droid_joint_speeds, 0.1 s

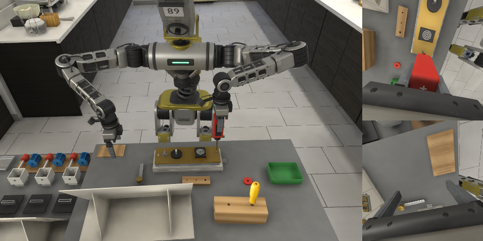R joints 99 68 -118 121 82 -71 -41, 352 -281 113, 0 0 -100, -100 -9 0, 110. L joints 120 51 -117 133 -79 75 -9, 313 173 220, 0 0 -100, -100 -9 0, 42. Torso joints 453. Base. Camera 1195 113 948, -78 -9 -62, -9 100 -3

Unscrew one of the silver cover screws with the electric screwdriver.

[0.00, 0.00, 0.00, 0.00, 0.00, 0.00, 0.00, 0.00, 0.00, 0.00, 0.00, 0.00, 0.00, 0.00, 0.00, 0.71, 0.000, 0.000, 0.000, 0.00]
